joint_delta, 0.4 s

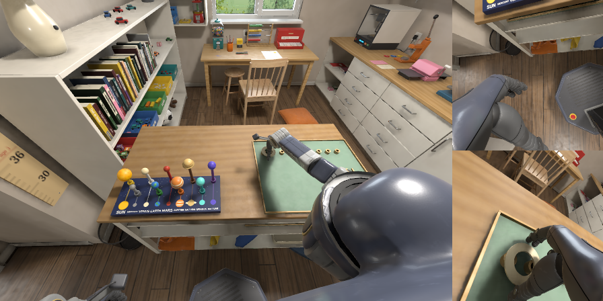R joints 65 54 -83 54 31 -44 43, 554 -524 33, 0 0 -100, 79 -62 0, 91, tips 15 -6 125, 23 99 125, 6 99 126, -10 40 66, -22 39 59. L joints 10 -25 0 140 0 -110 0, 187 213 136, -52 -9 -85, -84 -14 53, 96, tips 15 12 123, 21 -106 124, 4 -106 125, -13 -107 122, -28 -104 102. Torso joints 648. Base. Head -26 48. Camera 103 -37 728, 60 -30 -74, -45 -90 0

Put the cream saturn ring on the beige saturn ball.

R500500500500500500500486t500507500i500491500m500493500r499500500l500499500 B500500500 E500500
